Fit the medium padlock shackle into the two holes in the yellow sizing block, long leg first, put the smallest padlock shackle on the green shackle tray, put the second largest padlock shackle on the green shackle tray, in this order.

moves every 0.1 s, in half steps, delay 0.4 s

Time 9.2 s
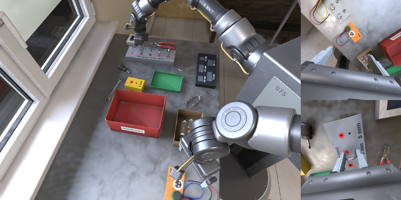C556 R477699478500600501519499598033e526591456 L525652291500600500455500589110e582552265

R500468500
R500482500
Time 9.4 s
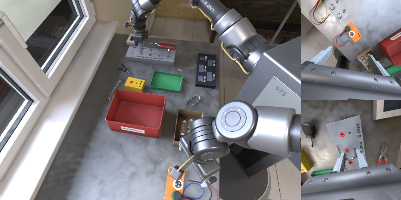C556 R477694478500600500519500598033e527588455 L525652291500600500455500589110e582552265

hold
R500498500
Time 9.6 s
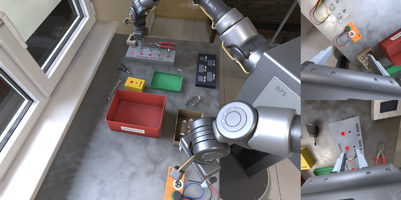C556 R477690477500600501519499598033e529585454 L525652291500600500455500589110e582552265

hold
R500498500
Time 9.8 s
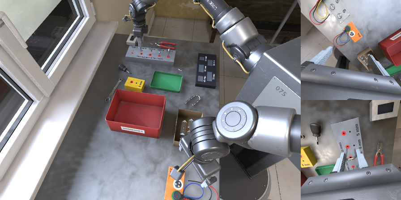C556 R477686477500600501519499598033e529583453 L525652291500600500455500589110e581552265

hold
hold
